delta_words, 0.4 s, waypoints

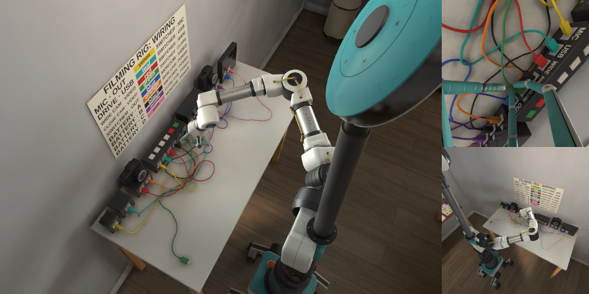R -164 1319 866, -41 89 21, -82 -46 34, 17, tips 0 -29 167, 6 -4 198, -7 -6 197. Base. Camera 1367, 0 85 53, 100 0 0

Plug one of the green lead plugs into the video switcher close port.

R left 8 up 1 away 4 cw 1 tipleft 1 close 2t500500500i496508501m506511501 B500500500
